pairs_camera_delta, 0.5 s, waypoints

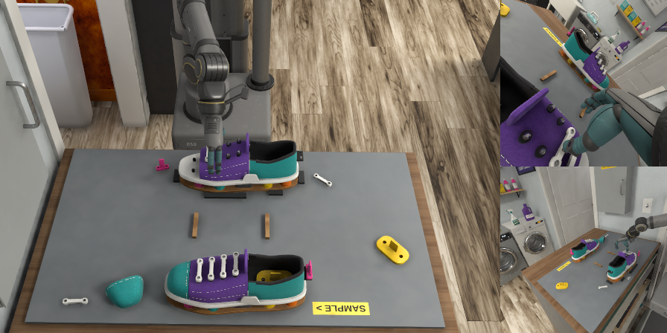R -78 -18 1379, 0 64 77, -5 77 -64, 61, tips 12 2 104, 18 76 106, 3 75 105. Base. Camera 1997, 1 -67 -75

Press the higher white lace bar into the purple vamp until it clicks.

position x=-1 y=-7 z=-9 rotation rx=-1.9 ry=-0.3 rz=+0.5 grip=-4 thumb thumb_x=+2 thumb_y=+3 thumb_z=+1 index index_x=+0 index_y=+0 index_z=+0 middle middle_x=+0 middle_y=+0 middle_z=+0 | base forward=+0 left=+0 turn_left=+0.0
